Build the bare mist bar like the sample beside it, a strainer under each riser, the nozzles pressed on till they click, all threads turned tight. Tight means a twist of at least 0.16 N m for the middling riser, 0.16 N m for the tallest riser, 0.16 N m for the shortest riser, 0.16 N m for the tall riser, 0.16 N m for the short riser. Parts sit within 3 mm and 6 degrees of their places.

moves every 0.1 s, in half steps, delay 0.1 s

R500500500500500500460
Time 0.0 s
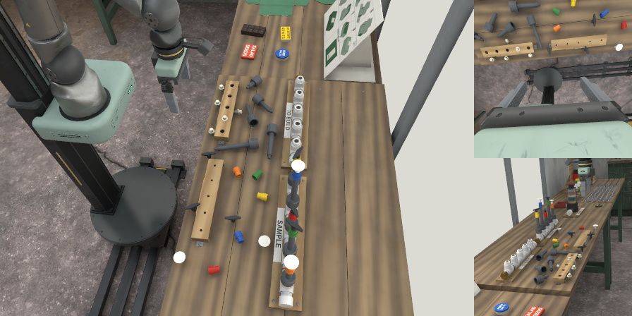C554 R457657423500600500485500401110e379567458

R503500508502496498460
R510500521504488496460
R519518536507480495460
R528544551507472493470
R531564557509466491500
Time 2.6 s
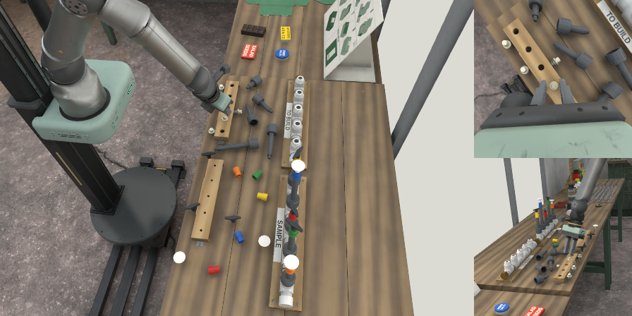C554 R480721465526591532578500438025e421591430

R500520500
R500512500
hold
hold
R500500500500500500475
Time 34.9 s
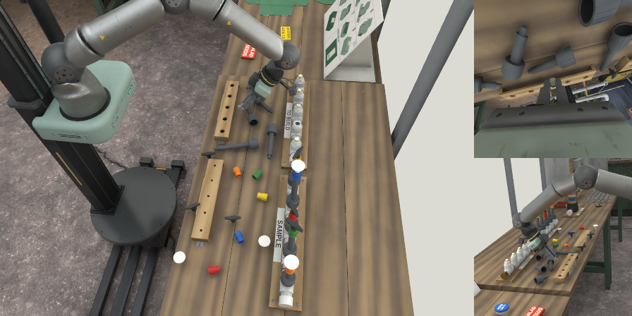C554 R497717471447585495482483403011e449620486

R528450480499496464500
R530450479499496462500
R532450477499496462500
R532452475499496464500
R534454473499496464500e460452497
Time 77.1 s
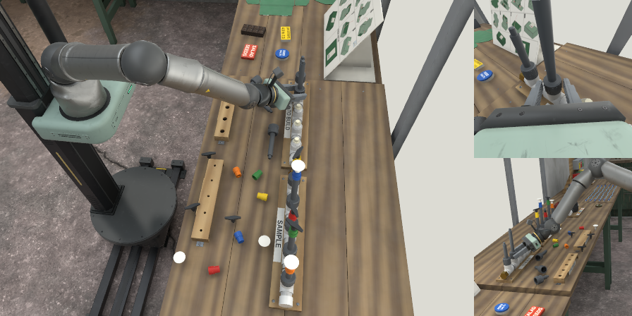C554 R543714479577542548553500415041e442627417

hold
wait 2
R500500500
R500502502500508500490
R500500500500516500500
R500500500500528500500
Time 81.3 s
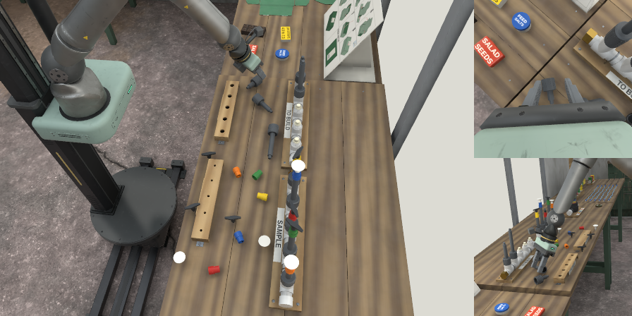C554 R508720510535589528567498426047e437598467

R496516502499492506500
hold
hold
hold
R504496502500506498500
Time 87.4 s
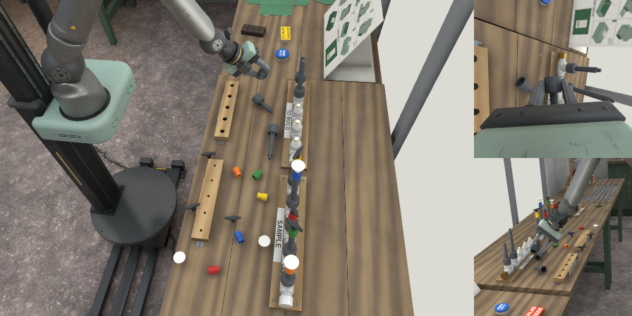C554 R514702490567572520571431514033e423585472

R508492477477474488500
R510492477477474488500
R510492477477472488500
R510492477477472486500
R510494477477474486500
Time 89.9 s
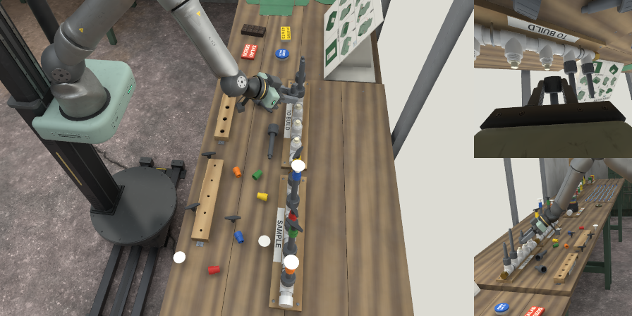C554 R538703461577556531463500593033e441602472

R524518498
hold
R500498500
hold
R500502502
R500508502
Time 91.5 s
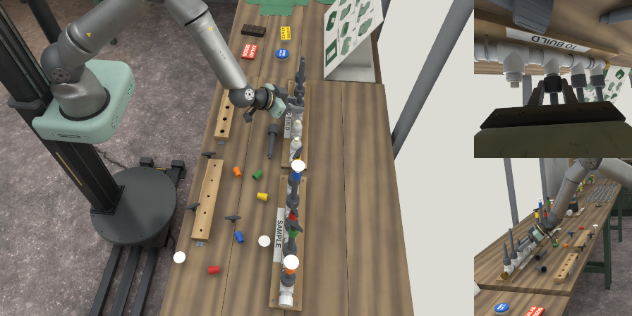C554 R541712461579555526469500595033e445609475

R500504500500530500500
R500502500500530500500
R500502500500530500500
R500502500500530500500
R500502500500530500500
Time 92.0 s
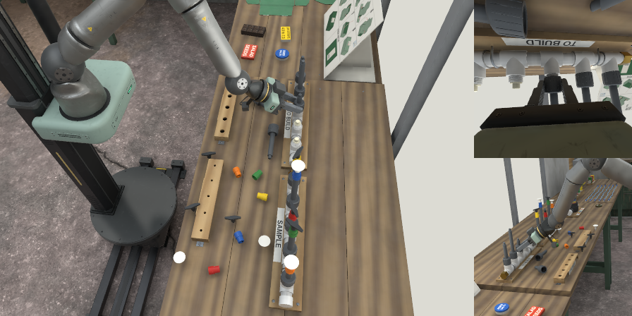C554 R541712461583555502498500600033e442609489

R500502500500524500500
R500502502500516500510
R500502502500508500508
hold
hold
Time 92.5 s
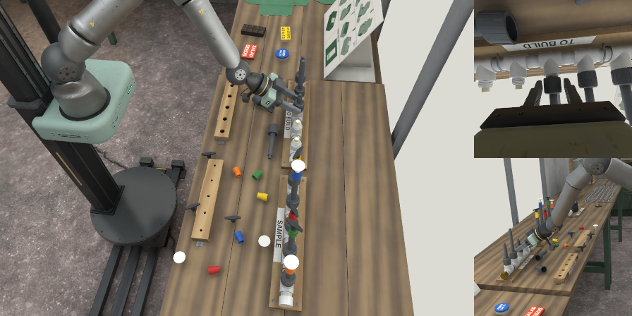C554 R541712461583555488514500599041e441611496

hold
hold
R500502500499500492500
R498506498497500484500
R497508494498500482500
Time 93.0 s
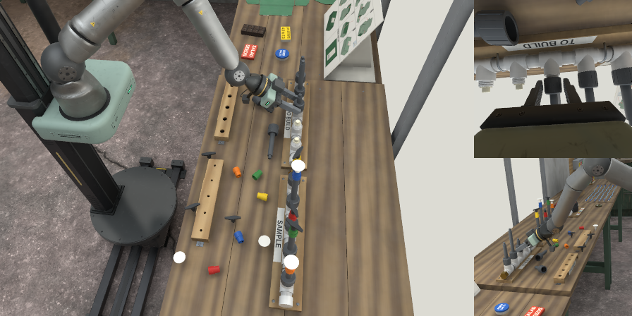C554 R541713461586550488514500599041e441614499

R499504486498500482500
R519502488497500488500e514526499
R541502488
R553502489
R551500490
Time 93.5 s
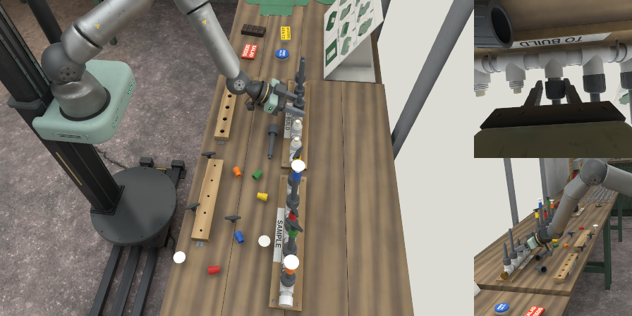C554 R546714459590542488513500599042e444620500

R534500505
R510500519
R482498523
R459500512
R447498513
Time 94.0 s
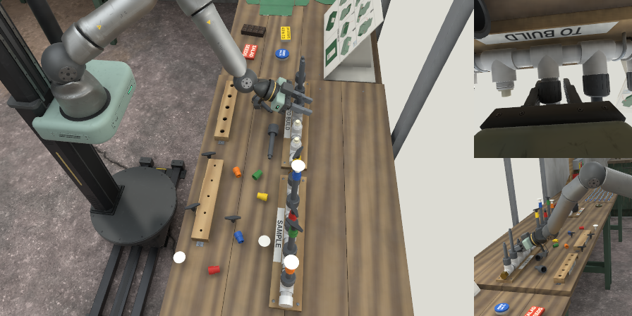C554 R548714461590542487514500599042e444622502

R449498512
R466500497
R489500483e503492484
R518500479
R541500488
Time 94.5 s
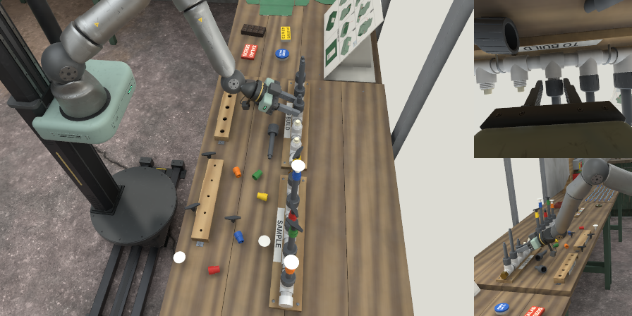C554 R542714460590542488514500599042e443619501

R551500488
R551500490
R534500505
R510500519
R482498523
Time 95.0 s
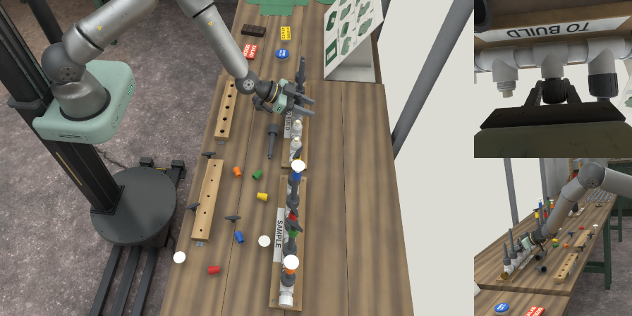C554 R552714460590542487514500599042e446623500

R459500512
R446500515e480478516
R449500512
R466500497
R487500483
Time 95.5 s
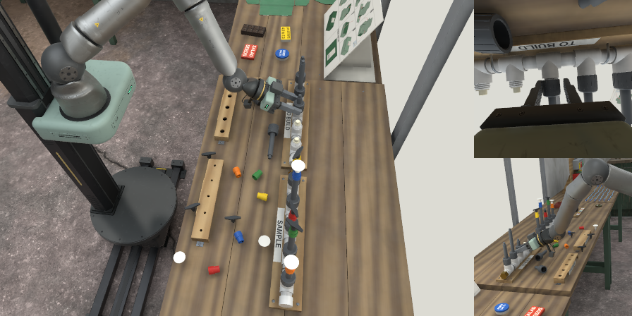C554 R541714462590542487514500599041e442619503

R518500477
R541500488
R553500489
R551498490
R534500505
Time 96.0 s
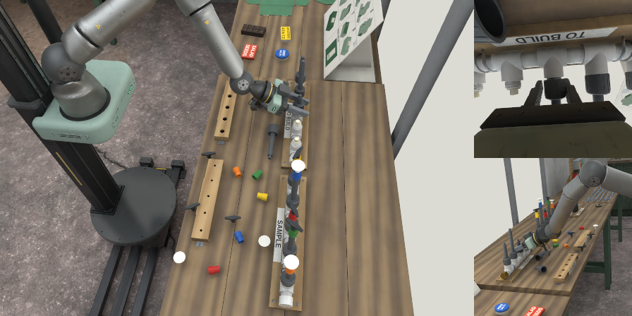C554 R550714459590542488514500599042e446622499

R510500519
R482498523
R459500512
R446500515
R449500512e483478511
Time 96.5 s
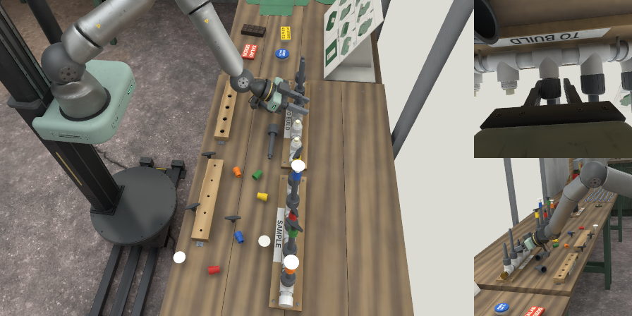C554 R545714461590542487514500599042e443621503

R466500497e492482497
R487500483
R518500479
R541500486
R553500489
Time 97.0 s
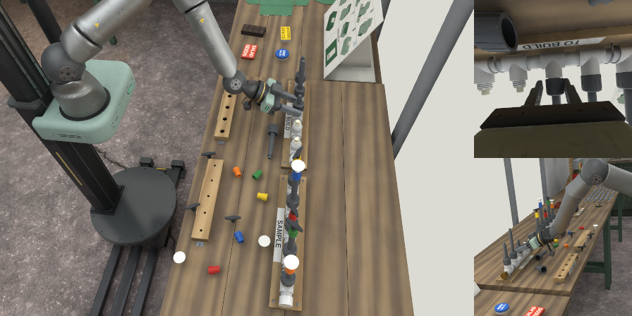C554 R545714459590542488513500599042e444620501

R551500490
R534500505
R510500519
R482498523
R459500512
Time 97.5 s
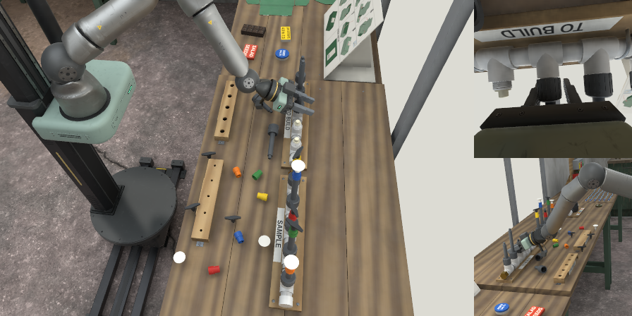C554 R550714460590542487514500599042e445623501

R446500515
R449500512e481478514
R466500497
R487500483
R518500479
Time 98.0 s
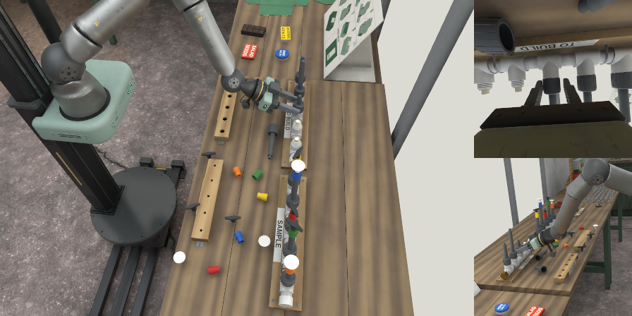C554 R540714461590542487514500599041e442619504

R541500486
R553500489
R551500490
R534500505
R512500519
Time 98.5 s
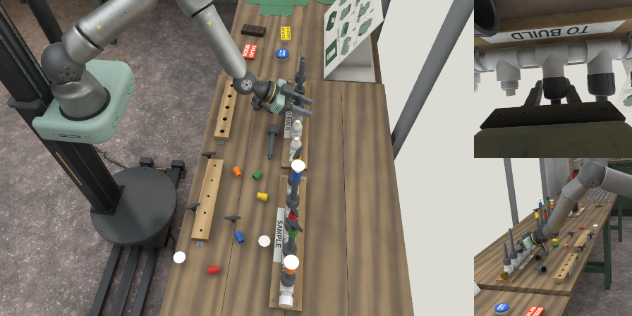C554 R551714459590542487514500599041e446623500

R484500523
R459500512
R444500515e478478518
R445500513500498500500
R465500509500490500500
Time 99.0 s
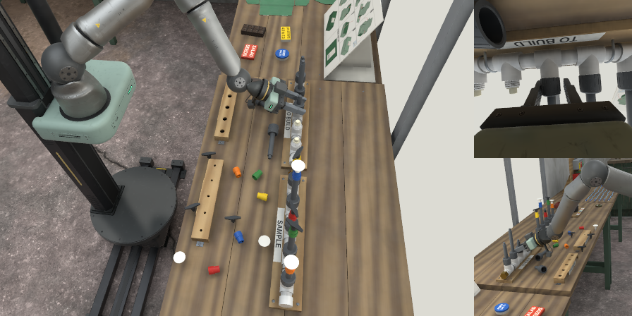C554 R543714461590542488513500599042e442620503

R486500503500482500500
R500500498500478500500
R502500496500478500500
hold
R500500498500496500500
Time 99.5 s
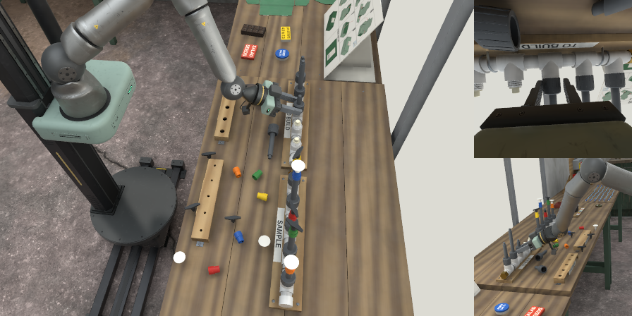C554 R541714461591542502497500600041e445618496

hold
R500500498500500500485
hold
hold
hold
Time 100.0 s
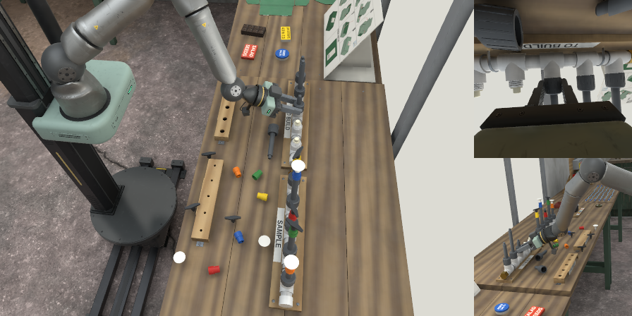C554 R541714461591542503497500600033e445618496

hold
R500500500500508500492
R500500500500516500500
R500500500500528500500
R500500498500538500500
R498500498500542500500
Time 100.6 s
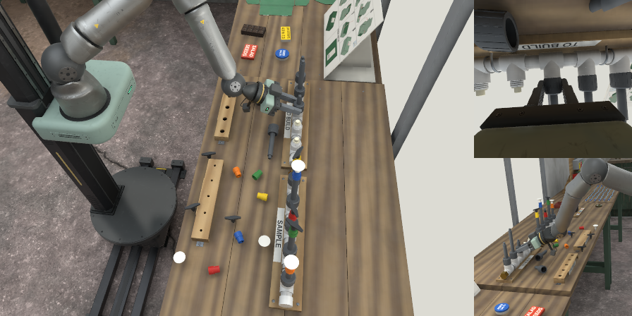C554 R541714461590542488513500599034e442619503

R498500498500542500500
R496502498500540500500
R496502500500538500500e464566591
R498500500500532500500
R500500500500522500500
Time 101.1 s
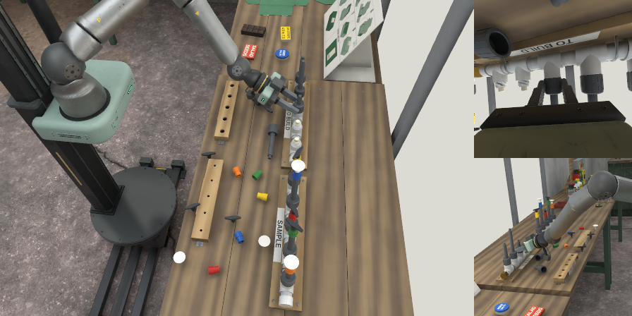C554 R541714460581542459545501589033e435632524

hold
R498500500500508500500
hold
hold
R498500502500506500511
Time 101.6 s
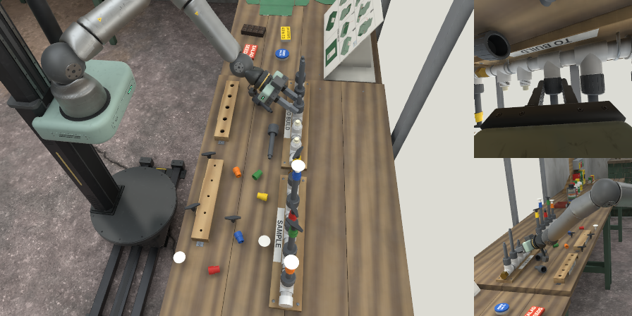C554 R541714460579542456548500588033e434635526

hold
hold
R500500498500502500500
R500500498
R492494501
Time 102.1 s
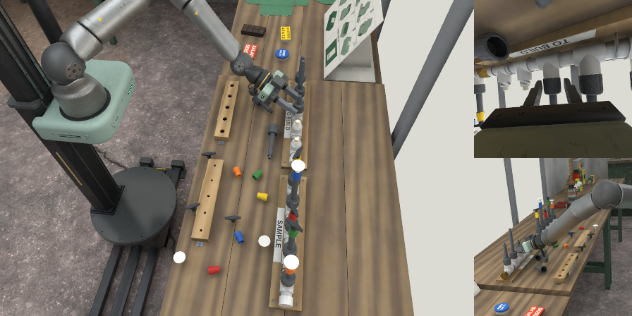C554 R541714461579542455550500587044e433636528

R483488507
R477480514500498500500
R473476516500496504500
R475480512497486512500
R481488508494474518500
